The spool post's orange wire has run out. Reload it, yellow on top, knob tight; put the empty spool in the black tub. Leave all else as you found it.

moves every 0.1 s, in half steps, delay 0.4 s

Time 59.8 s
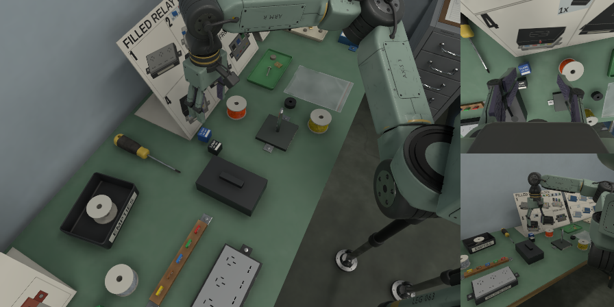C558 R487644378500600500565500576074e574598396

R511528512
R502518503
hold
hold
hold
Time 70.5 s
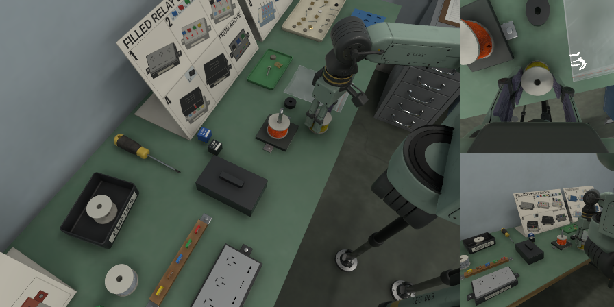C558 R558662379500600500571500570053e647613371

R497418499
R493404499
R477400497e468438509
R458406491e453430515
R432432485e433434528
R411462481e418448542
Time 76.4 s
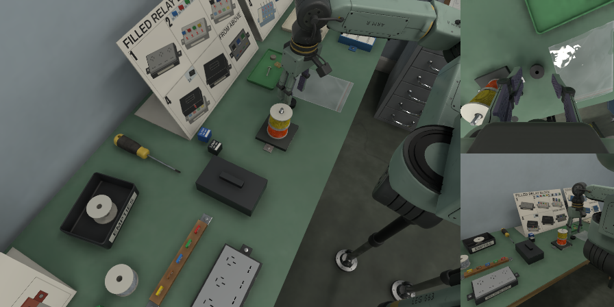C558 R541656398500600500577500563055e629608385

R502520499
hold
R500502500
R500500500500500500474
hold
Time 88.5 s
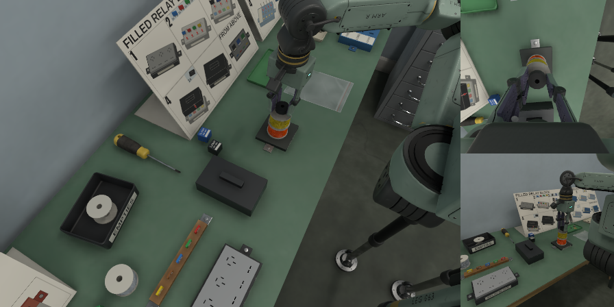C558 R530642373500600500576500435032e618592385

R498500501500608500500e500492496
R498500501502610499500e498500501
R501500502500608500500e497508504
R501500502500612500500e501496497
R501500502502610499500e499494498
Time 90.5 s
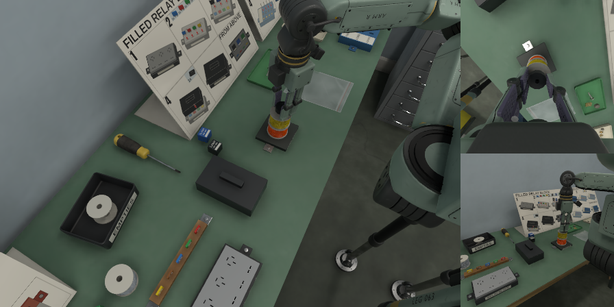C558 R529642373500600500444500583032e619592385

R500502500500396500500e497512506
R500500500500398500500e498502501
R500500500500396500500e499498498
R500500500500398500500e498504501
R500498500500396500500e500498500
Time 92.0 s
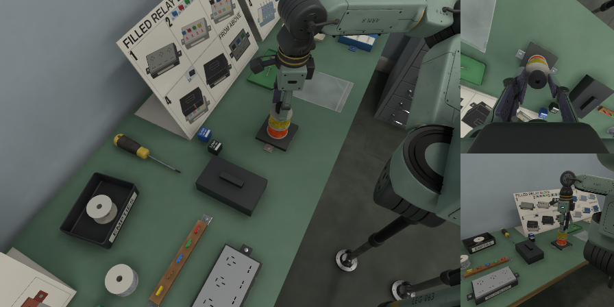C558 R530642373500600500509500400041e616601390

R500500500500396500500e500500500
R500500500500398500500e498502501
R500500500500398500500e502498499
R500502500500396500500e498502501
R500500500500398500500e500500500
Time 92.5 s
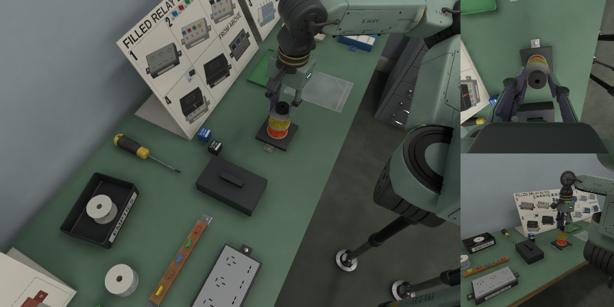C558 R530642373500600500587500451041e616601390

R500500500500398500500e503492496
R500500500500398500500e499496498
R500500500500398500500e498502501
R500500500500398500500e493518508
R500500500500406500500
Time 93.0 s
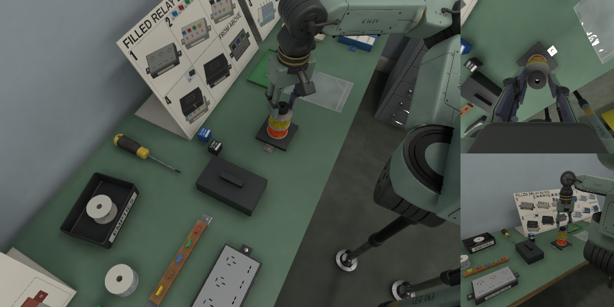C558 R530642373500600500590500544041e616601390

R500500500500442500500
hold
hold
R500500500502500499500
R500500500500502500481
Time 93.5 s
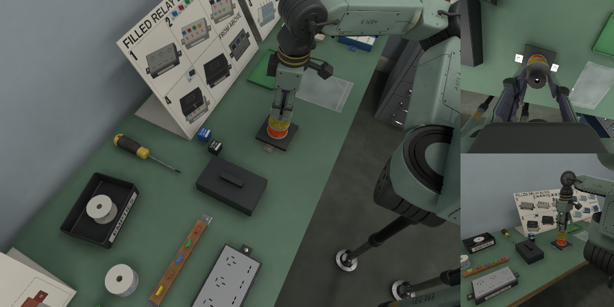C558 R530642373500600499516501599041e615605392

R500500500500520500500
R500500500500542500500
R500500500500568500500e513460481
R500500500500590500500
R500500500500598500500
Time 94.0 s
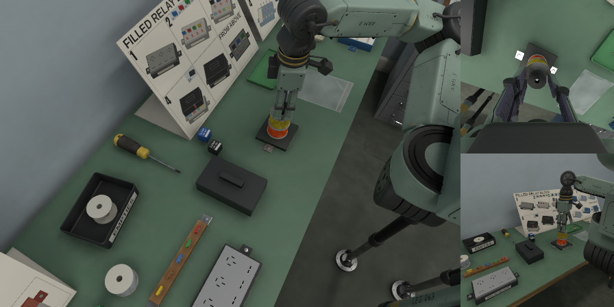C558 R530642373500600500508500600040e614606393

R500500500500602500500
R500500500500602500500e507472484
R500500500500602500500e501494497
R500500500500602500500e501494497
R498500501500604500500e500498500
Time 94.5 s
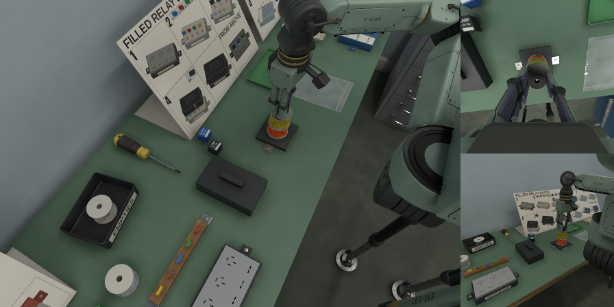C558 R530642373500600500569500573032e617596388

R498500501500602500500e497506504
R498500501500600500500e500500500
R498500501500602500500e500500500
R498500501500600500500e501494497
R499500503500602500500e501496497
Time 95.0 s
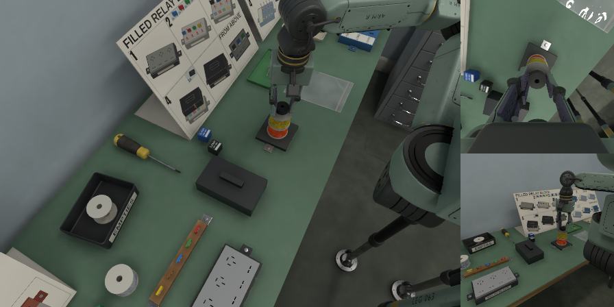C558 R530642373500600500599500484032e618592386

R499500503500602500500e498510505
R499500503500600500500e498502501
R501500502500604500500e499496498
R501500502500602500500e497508504
R501500502500600500500e498502501
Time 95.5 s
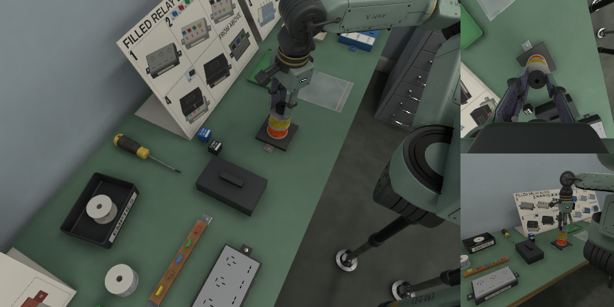C558 R530643373500600500543500410032e619592385

R501500502500602500500e499498498
R501500502500602500500e499498498
R501500502500602500500e500500500
R501500502500602500500e498502501
R501500502500602500500e499506503
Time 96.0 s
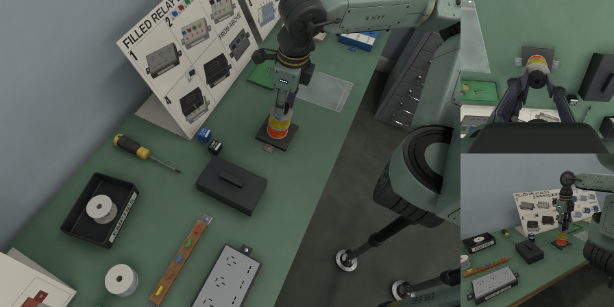C558 R530643373500600500450500413032e618592386

R501500502500602500500e500494496
R501500502500602500500e501496497
R501500502500600500500e501494497
R501500502500602500500e501496497
R500500500500598500500e498510505
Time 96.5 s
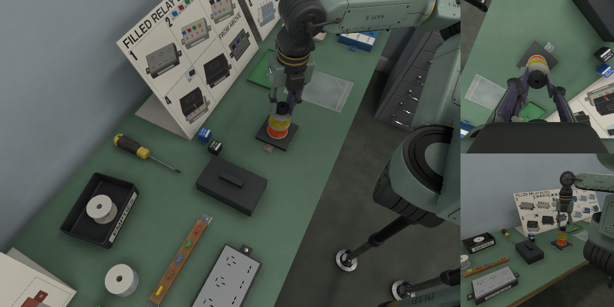C558 R529643373500600500400500492032e618593386

R500500500500562500500e496518509
hold
hold
hold
R500500500500480500510
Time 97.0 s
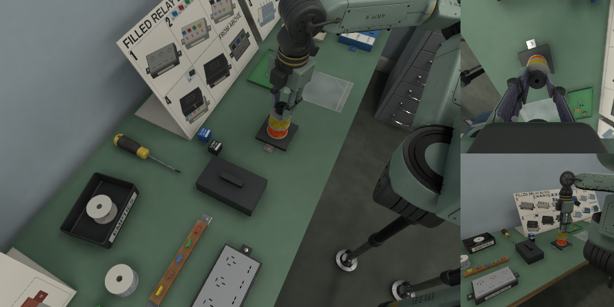C558 R529643373500600500436500577032e618592386

R500500500500458500509
R500500500500432500500
R500500500500410500500
R500502500500400500500e495524512
R500502500500398500500e498500501
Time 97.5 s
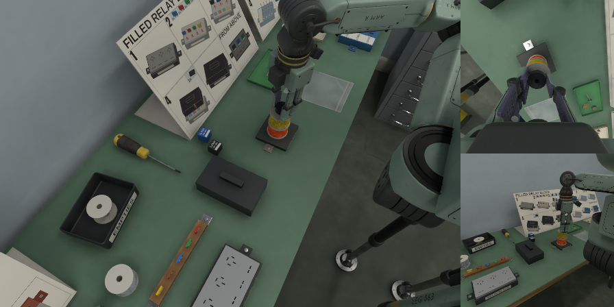C558 R529643373500600500438500578033e618594387

R500500500500398500500e498502501
R500500500500398500500e500500500
R500500500500398500500e498502501
R500498500500398500500e500498500
R500500500500398500500e504490495
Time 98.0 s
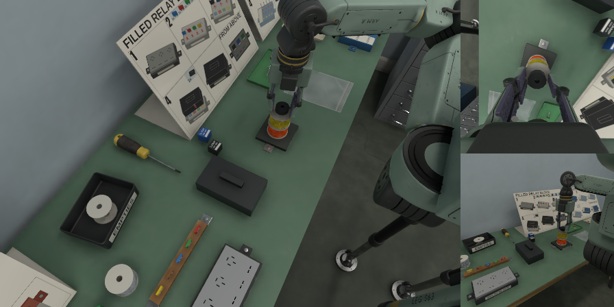C558 R530643373500600500400500508041e616601390

R500500500500400500500e503496498
R500500500500398500500e500500500
R500500500500396500500e502498499
R500500500500398500500e499504503
R500500500500398500500e500500500
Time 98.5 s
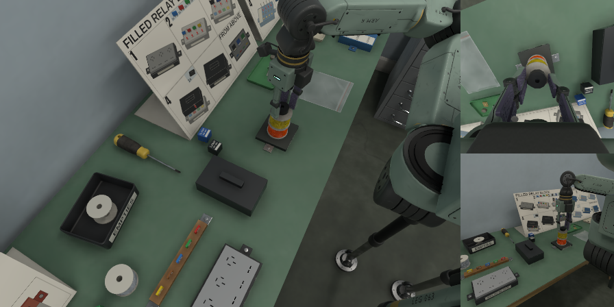C558 R530643373500600500437500422041e616600390

R500500500500400500500e500502500
R500500500500398500500e500502500
R500500500500398500500e500498500
R500500500500400500500e499504503
R500500500500398500500e500500500
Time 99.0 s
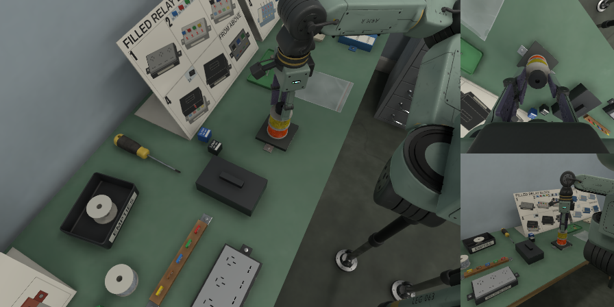C558 R529643373500600500529500404041e616601390

R500500500500400500500e500502500
R500500500500400500500e500502500
R500500500500400500500e502498499
R500500500500396500500e498502501
R500500500500398500500e502498499
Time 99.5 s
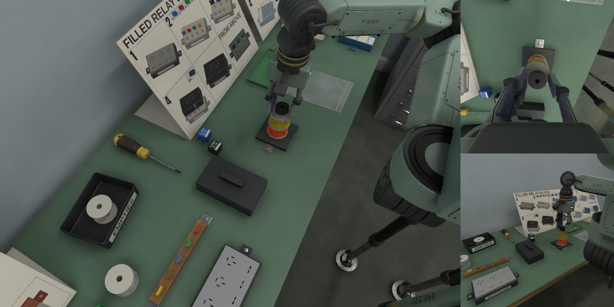C558 R529643373500600500595500470041e616601390

R500500500500398500500e503492496
R500500500500400500500e498500501
R500500500500400500500
R500500500500404500500e485542518
R500502500500442500500
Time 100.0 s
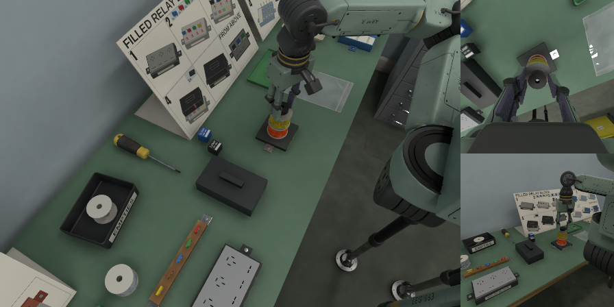C558 R529643373500600500579500562041e616601390

R500500500502478499500
hold
hold
R500500500500520500481
R500500500500544500500
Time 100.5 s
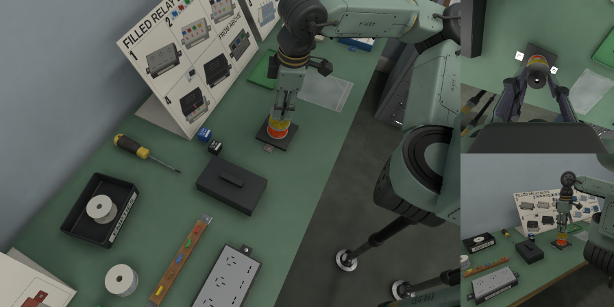C558 R530643373500600499508501600041e614607393

R500500500500570500500
R500500500500590500500e517450477
R500500500500600500500
R500500500500600500500
R500500500500602500500e510472485
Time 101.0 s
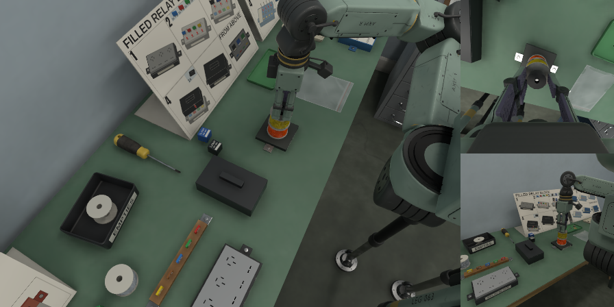C558 R530643373500600500522500598038e615605392

R500500500500602500500e505486493
R500500500500604500500e503492496
R500500500500600500500e502500499
R500500500500600500500e500502500
R500500500500600500500e500502500
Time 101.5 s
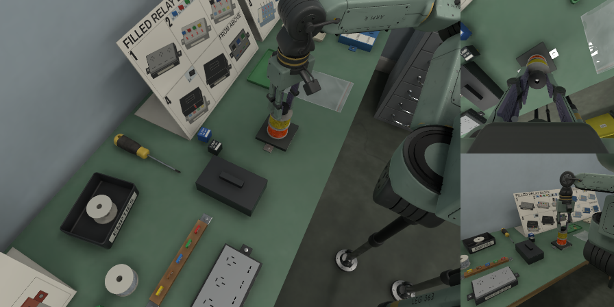C558 R530643373500600500591500542032e618593386

R500500500500602500500e499504503
R500500500500604500500e499504503
R498500501500602500500e498500501
R498500501500604500500e498500501
R498500501502600499500e501492497
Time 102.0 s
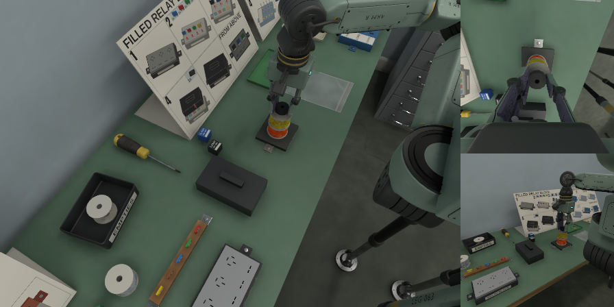C558 R530643373500600499586500450032e618592385

R498500501502602499500e500498500
R499500503500604500500e497506504
R499500503500604500500e499498498
R501500502500604500500e499498498
R501500502500604500500e500494496
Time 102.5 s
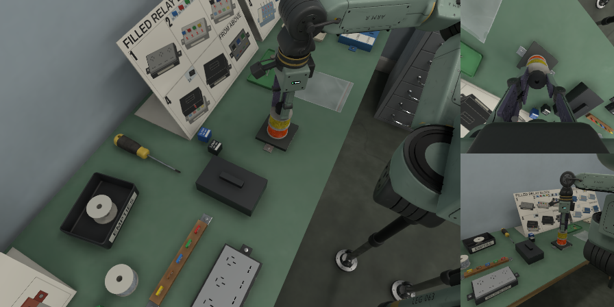C558 R530643373500600500507500400032e618592386

R501500502500602500500e499496498
R501500502500602500500e496508505
R501500502500602500500e498502501
R501500502500604500500e498496497
R501500502500604500500e499498498
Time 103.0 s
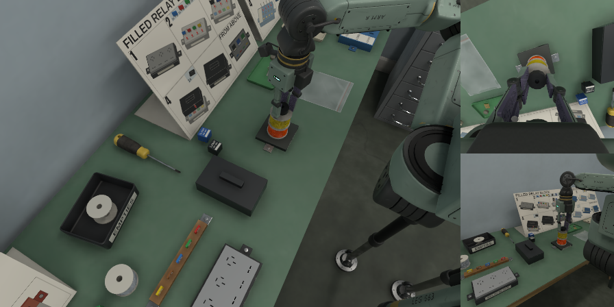C558 R530643373500600500421500438032e619592385

R501500502500602500500e500492496
R501500502500602500500e499498498
R501500502500596500500e498504501
R501500502500558500500e499506503
R501500502500522500500
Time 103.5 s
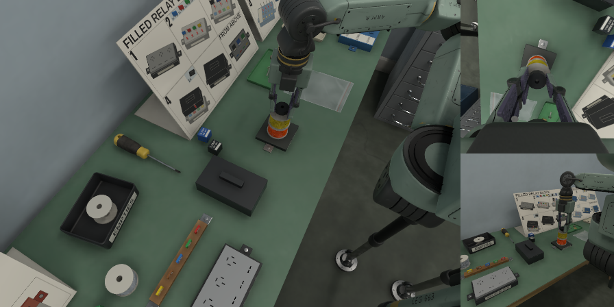C558 R529643373500600500405500530032e619592385

hold
hold
R500500500500480500510
R500500500500456500509
R501500502500430500500
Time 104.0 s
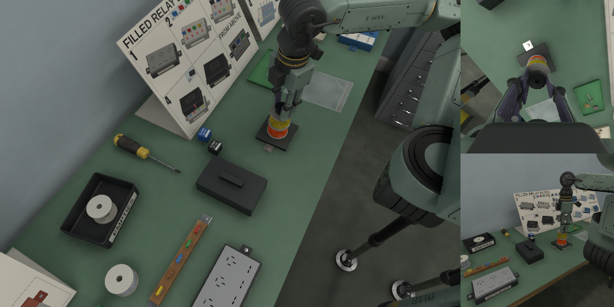C558 R529643373500600500443500582032e618592385

R500500500500410500500
R500500500500400500500e490528515
R500500500500396500500e494512506
R500500500502396499500e497502502
R500500500500398500500e497498499
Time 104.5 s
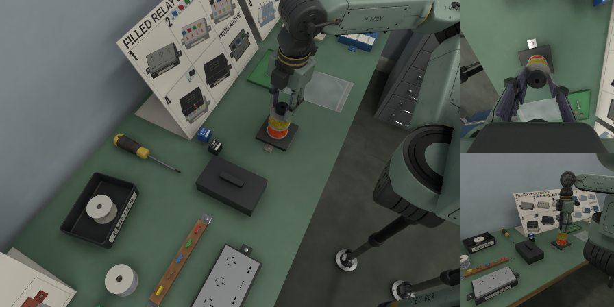C558 R530643373500600500420500561041e618597388

R500500500500396500500e497504502
R500500500500398500500e500498500
R499500498500398500500e498500501
R500500500500398500500e500502500
R500502500500396500500e502500499
